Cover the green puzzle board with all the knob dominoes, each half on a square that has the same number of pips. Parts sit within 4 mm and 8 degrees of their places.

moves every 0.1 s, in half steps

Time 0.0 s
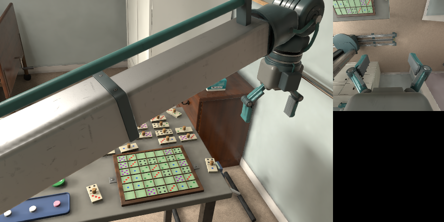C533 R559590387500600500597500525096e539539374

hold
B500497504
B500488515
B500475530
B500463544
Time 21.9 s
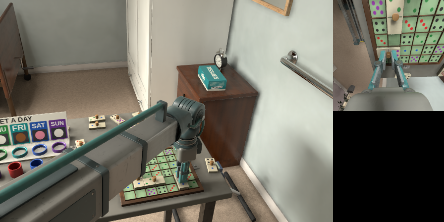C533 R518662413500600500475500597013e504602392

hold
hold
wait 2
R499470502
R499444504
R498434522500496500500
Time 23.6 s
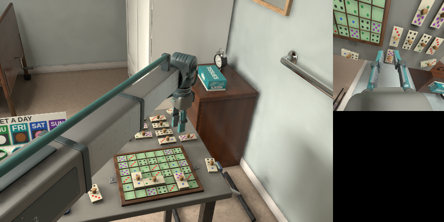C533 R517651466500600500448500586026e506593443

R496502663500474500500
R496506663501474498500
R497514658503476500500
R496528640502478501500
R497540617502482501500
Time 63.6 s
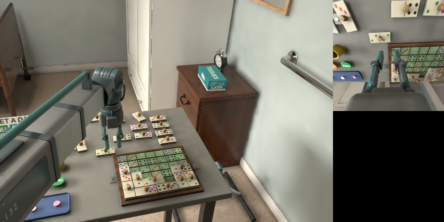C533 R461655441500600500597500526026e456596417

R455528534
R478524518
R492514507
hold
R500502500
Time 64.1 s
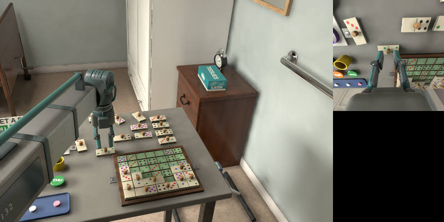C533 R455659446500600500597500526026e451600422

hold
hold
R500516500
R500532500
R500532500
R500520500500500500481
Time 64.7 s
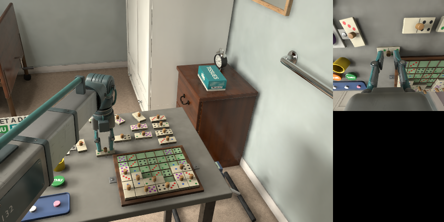C533 R455662446500600500597500526026e451603422

hold
R500502500
hold
hold
hold
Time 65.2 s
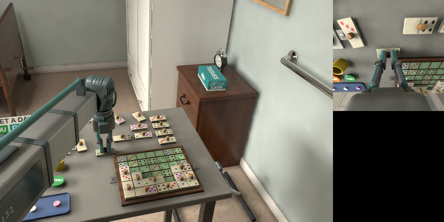C533 R455664446500600500597500526011e451604422

R500496500
R501468498
R504438498500496500500
R513426490500482500500
R529438480500464500500
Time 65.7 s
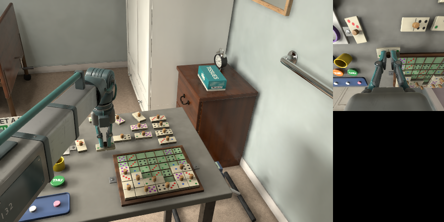C533 R456656446500600500596500529011e452597421

R551460464500434500500
R571480452500410500500
R588492440500388500500
R598500435500378500500
R603506431501372498500
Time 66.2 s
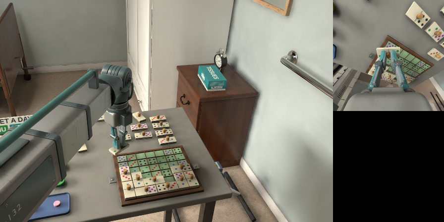C533 R471651435499600500559500581011e464593411

R600512431501372498500
R590520438500384497500
R574528449500402497500
R550528466498432499500
R532524479500458500500
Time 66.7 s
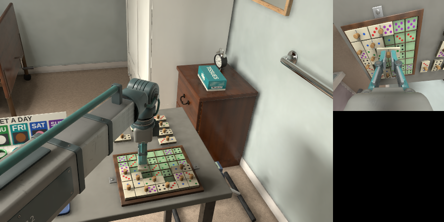C533 R489655423500600500484500599011e479597400

R515516491500480500500
hold
hold
hold
R500508500
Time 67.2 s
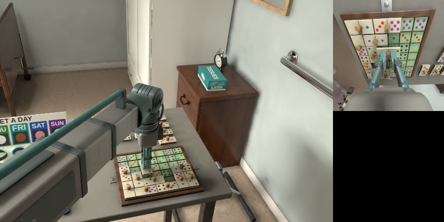C533 R491657422500600500475500597011e481598399

R500518500
R500522500
R500522500
R500514500
R500508500500500500515
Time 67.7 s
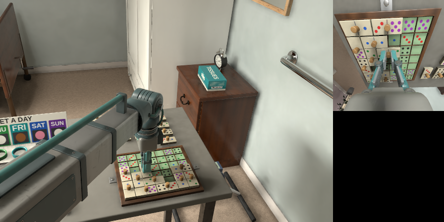C533 R491661422500600500475500597011e481602399

R500504500
hold
hold
hold
hold
R500478500
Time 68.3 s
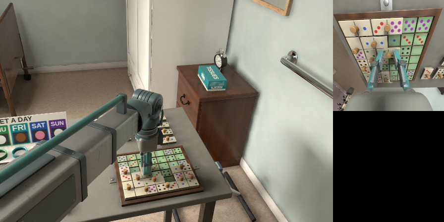C533 R491662422500600500475500597026e481602399

R500458500
R499452502500502500500
R494460508500506500500
R482476526500516500500
R466490547500528500500
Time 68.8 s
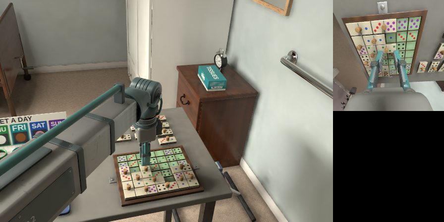C533 R489653424500600500480500598026e480595400

R447498573500544500500
R431500596500556500500
R421500613500566500500
R414500621500572500500
R412500624500574500500
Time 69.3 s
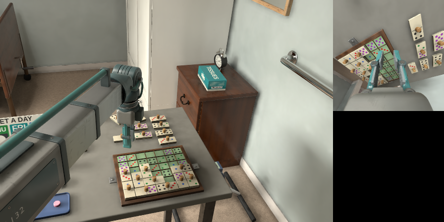C533 R474653446500600500524500597026e468595419

R412500624500574500500
R412500624502574501500
R412500624502574501500
R412500624502574501500
R413500623500574500500
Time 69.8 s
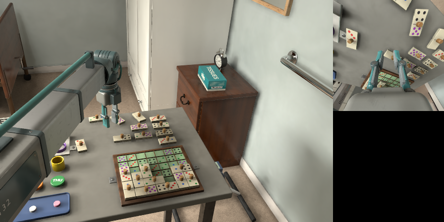C533 R455653473500600500571500570026e453595445

R414504618500572500500
R419508612500568500500
R433518595502558501500
R449526574502546501500
R467528545502528501500
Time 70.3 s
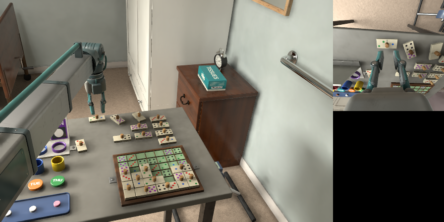C533 R440657494500600500594500533026e439598468

R483524522
hold
R499506502500502500500
R500502500
hold
